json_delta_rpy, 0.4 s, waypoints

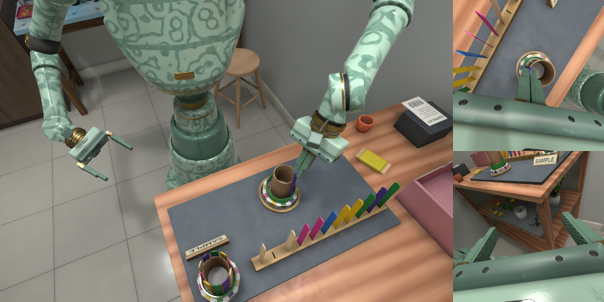R 324 -241 847, 50 80 -33, 83 -55 -6, 110. L 503 261 967, 23 -32 -92, -82 -57 -1, 0. Base. Camera 803 70 1495, -59 4 -81, 12 99 -4

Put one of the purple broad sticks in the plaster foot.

{"right": {"position": {"x": -0.2, "y": 0.1, "z": 0.1}}, "left": {"position": {"x": 0.0, "y": -0.2, "z": -10.9}}}
